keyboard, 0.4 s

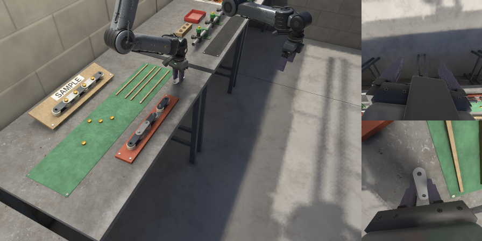R 2 850 1175, 0 100 0, -78 0 63, 29. L 522 685 1080, 0 100 0, -65 0 -76, 94. Base. Camera 1726, 1 71 71, 100 -2 0

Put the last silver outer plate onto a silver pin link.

R> a25 r25 s71 q4 x29
